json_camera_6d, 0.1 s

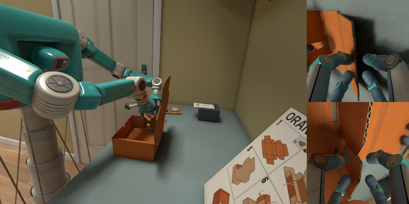R -3 78 764, 33 68 65, 70 -64 32, 37, tips 0 -25 123, 25 0 123, 0 25 123, -25 0 123. L 0 70 913, -12 86 -49, -57 34 74, 24, tips 0 19 123, 19 0 123, 0 -18 123, -18 0 123. Base. Camera 373, 2 -95 -30
{"right": {"position": [-0.003, 0.078, 0.764], "rotation": [-0.632, -0.353, 0.690, 0.702, -0.638, 0.316], "gripper": 0.037, "thumb": [0.000, -0.025, 0.123], "index": [0.025, 0.000, 0.123], "middle": [0.000, 0.025, 0.123], "ring": [-0.025, 0.000, 0.123]}, "left": {"position": [0.000, 0.070, 0.913], "rotation": [-0.811, -0.372, -0.452, -0.573, 0.345, 0.744], "gripper": 0.024, "thumb": [0.000, 0.019, 0.123], "index": [0.019, 0.000, 0.123], "middle": [0.000, -0.018, 0.123], "ring": [-0.018, 0.000, 0.123]}, "base": [0.000, 0.000, 0.000]}

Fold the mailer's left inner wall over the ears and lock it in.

{"right": {"position": [-0.003, 0.084, 0.765], "rotation": [-0.631, -0.353, 0.691, 0.702, -0.638, 0.316], "gripper": 0.037, "thumb": [0.000, -0.025, 0.123], "index": [0.025, 0.000, 0.123], "middle": [0.000, 0.026, 0.123], "ring": [-0.025, 0.000, 0.123]}, "left": {"position": [0.003, 0.060, 0.924], "rotation": [-0.811, -0.371, -0.452, -0.572, 0.344, 0.745], "gripper": 0.027, "thumb": [0.000, 0.020, 0.123], "index": [0.020, 0.000, 0.123], "middle": [0.000, -0.020, 0.123], "ring": [-0.020, 0.000, 0.123]}, "base": [0.000, 0.000, 0.000]}
